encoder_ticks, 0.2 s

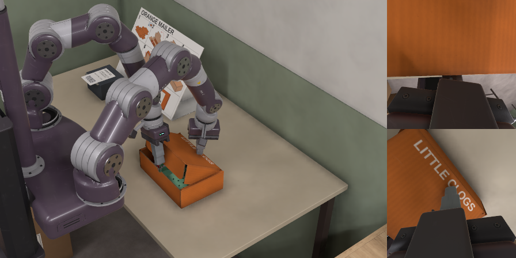R joints -15 49 13 86 25 30 -66, 495 -27 112, 0 22 -98, 86 -50 -11, 0. L joints -24 20 45 98 50 17 -25, 356 0 115, -1 -25 -97, -2 -97 25, 0. Torso joints 794. Base. Camera -429 -1271 1349, 47 65 -60, 81 -58 0
1880,2609,2198,3029,2328,2390,1299,0,1771,2281,2556,3165,2621,2242,1763,0,794,0,0,2048

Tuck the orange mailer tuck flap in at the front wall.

1879,2617,2205,3027,2335,2380,1292,0,1768,2283,2594,3135,2655,2232,1731,0,794,0,0,2048
